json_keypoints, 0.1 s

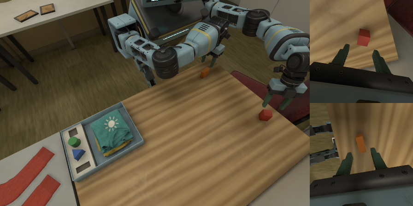R 373 87 858, 0 0 -100, 98 19 0, 47. L 743 138 853, 18 -17 -97, 69 72 0, 60. Base. Camera 812 -473 1456, -51 24 -83, 51 86 -6
{"right": {"points": [372.8, 86.4, 977.6, 339.8, 80.4, 857.5, 405.8, 93.4, 857.6]}, "left": {"points": [720.8, 158.6, 969.6, 770.8, 167.1, 853.6, 715.0, 109.2, 853.2]}, "base": [0.0, 0.0, 0.000]}

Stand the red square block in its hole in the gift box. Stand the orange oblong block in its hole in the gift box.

{"right": {"points": [371.1, 86.8, 955.6, 338.0, 80.8, 835.6, 404.0, 94.2, 835.6]}, "left": {"points": [724.2, 158.4, 949.9, 774.4, 167.0, 834.0, 718.7, 109.0, 833.5]}, "base": [0.0, -0.1, 0.000]}
